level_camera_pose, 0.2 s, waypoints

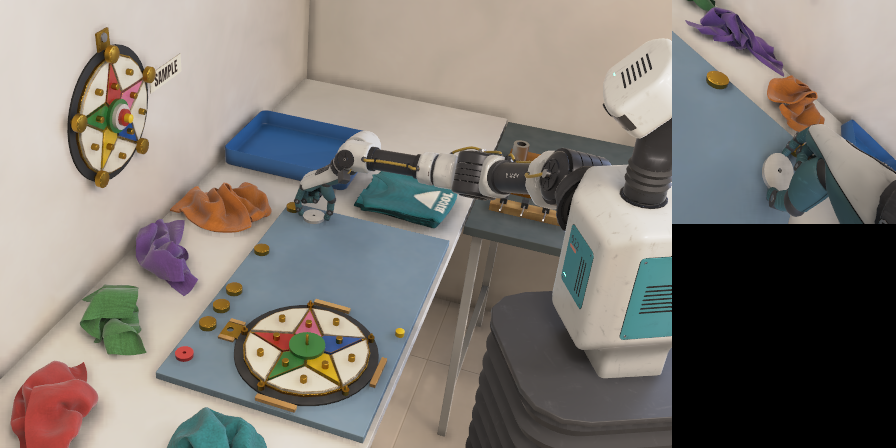R 5 1106 1703, -1 100 0, -97 -1 24, 32, tips 15 15 124, 15 79 125, 6 43 68, -10 41 60, -21 40 55. Base. Camera 1938, 3 55 83, 100 -5 0
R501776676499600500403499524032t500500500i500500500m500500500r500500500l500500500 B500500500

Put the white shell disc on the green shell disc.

R501776676500600500403500524016t500507499i500491499m500500497r500501498l500501498
